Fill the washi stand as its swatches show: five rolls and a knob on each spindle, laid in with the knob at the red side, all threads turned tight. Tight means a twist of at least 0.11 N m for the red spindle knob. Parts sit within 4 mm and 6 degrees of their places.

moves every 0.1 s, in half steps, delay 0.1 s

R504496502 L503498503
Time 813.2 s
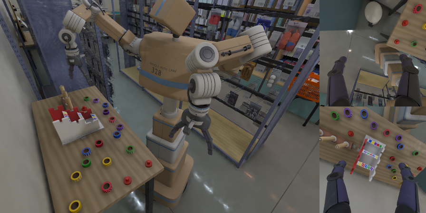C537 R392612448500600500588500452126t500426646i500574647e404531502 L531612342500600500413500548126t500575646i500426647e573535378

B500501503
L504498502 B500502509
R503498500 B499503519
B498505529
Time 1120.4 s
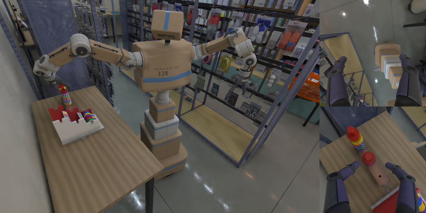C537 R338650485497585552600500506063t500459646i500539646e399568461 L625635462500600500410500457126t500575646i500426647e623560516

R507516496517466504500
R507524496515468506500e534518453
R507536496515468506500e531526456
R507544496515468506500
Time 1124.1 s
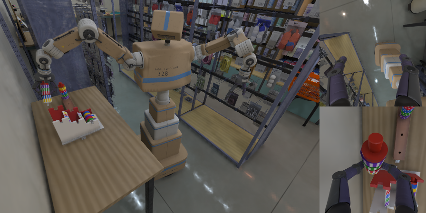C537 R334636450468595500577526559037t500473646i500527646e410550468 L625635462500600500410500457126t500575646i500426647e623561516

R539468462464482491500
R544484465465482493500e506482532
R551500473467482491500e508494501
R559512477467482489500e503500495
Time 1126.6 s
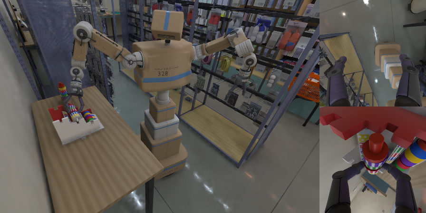C537 R377657434503569427561556556037t500473646i500527646e394557489 L625635462500600500410500457126t500575646i500426647e623560516

R498520507488500492500
R500520506
R501518504
R503514503500500500500
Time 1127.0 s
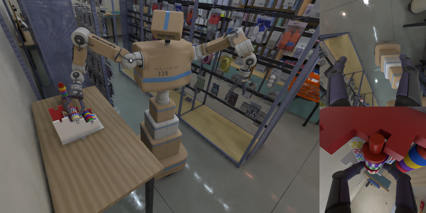C537 R377661434508563422565556552037t500473646i500527646e389566492 L625635462500600500410500457126t500575646i500426647e623561516

R503510503
R500504503
hold
hold
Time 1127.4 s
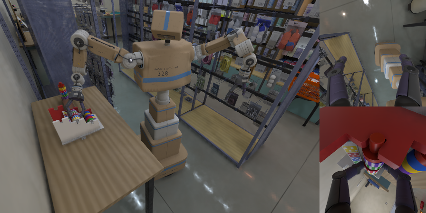C537 R377664434508562422565556552037t500473646i500527646e387568491 L625635462500600500410500457126t500575646i500426647e623561516

R500454503t500508498i500488497
R500416506t500501500i500499500
R496418514504502502500t500498500i500502500
R487446524513504502500t500496500i500503500
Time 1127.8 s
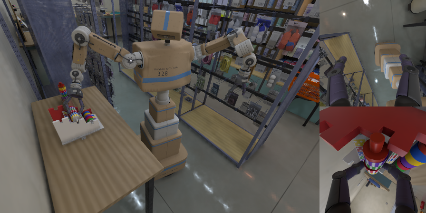C537 R376656434507563423565556552039t500473646i500528646e391561493 L625635462500600500409500457126t500575646i500426647e623560516

R474466540522506505500t500489500i500510500e541452481
R464476554531508508500t500489500i500511500e545458460
R458484562533508511500t500492500i500508500e545468439
R456488563536508514500e539484428
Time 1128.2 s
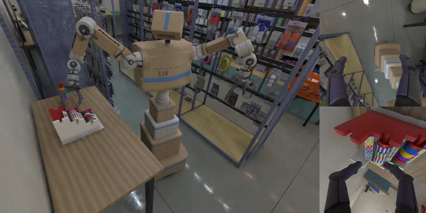C537 R371648442502574433565550557056t500463646i500536646e400550489 L625635462500600500410500457126t500575646i500426647e623560516

R459496563537508513500e532494436
R461506562536506514500e523500449
R459512563536504514500
R458514565537504516500
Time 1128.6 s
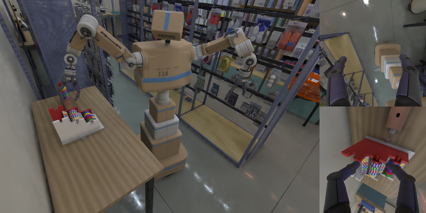C537 R362648455491589454564540565063t500460646i500539646e407548477 L625635462500600500409500457126t500575646i500426647e623561516

R458516562537504519500
R459516560535502520500
R462516561535500520500
R461518562535500520500
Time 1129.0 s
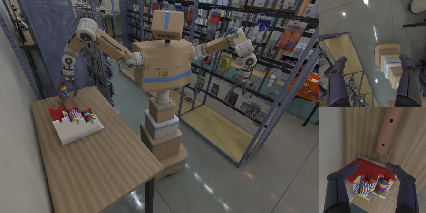C537 R353652469479595479561530573063t500460646i500539646e409551468 L625635462500600500410500457126t500575646i500426647e623561516

R461518559534500521500
R461518559535498523500
R464516559535498523500
R462516561533496524500
